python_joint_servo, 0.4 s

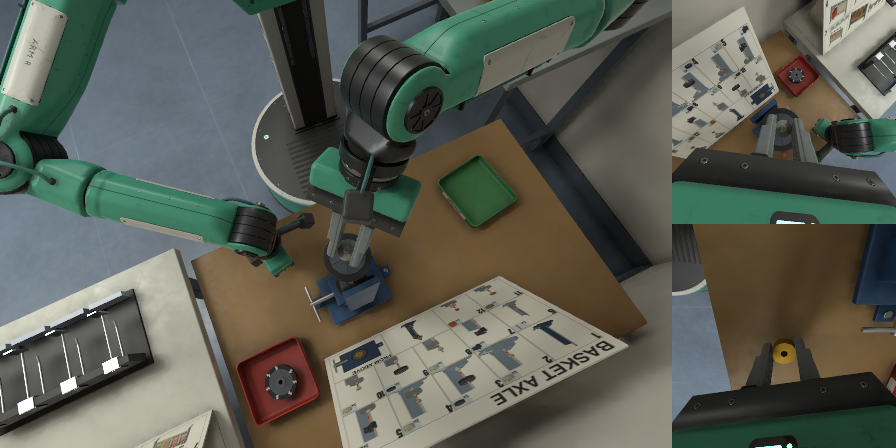R joints 65 47 -91 102 -112 75 -47, 538 -239 30, 0 -1 -100, 96 27 0, 28. L joints 89 13 -76 89 -109 75 31, 655 -106 370, 38 -39 -84, -71 -71 0, 20. Torso joints 626. Base. Camera 757 -125 812, -30 4 -95, 34 94 -7
right.servo_j([1.137, 0.815, -1.596, 1.781, -1.955, 1.317, -0.822])
right.gripper.move(0.028)
left.servo_j([1.547, 0.226, -1.331, 1.559, -1.895, 1.305, 0.547])
left.gripper.move(0.020)
torso.move(0.626)
base.move(0.000, 0.000, 0.000)

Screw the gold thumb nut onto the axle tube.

right.servo_j([1.264, 0.858, -1.525, 1.890, -1.831, 1.465, -0.880])
right.gripper.move(0.019)
left.servo_j([1.515, 0.230, -1.351, 1.565, -1.926, 1.276, 0.552])
left.gripper.move(0.010)
